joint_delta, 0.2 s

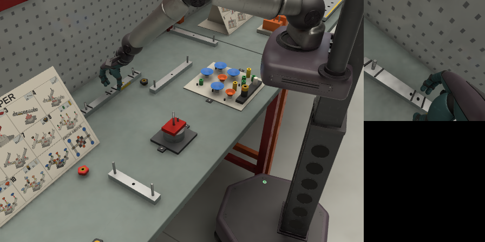R joints -30 75 -30 71 37 9 8, 712 115 59, -1 1 -100, 97 -23 -1, 46, tips 15 16 124, 23 77 125, 7 78 125, -10 40 66, -21 39 60. Torso joints 864. Base. Camera 35 1149 909, 27 -71 -65, -94 -35 0

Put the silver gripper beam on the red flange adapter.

R509540488453502506512501t500500500m500500500r500500499l500501499 B500500500
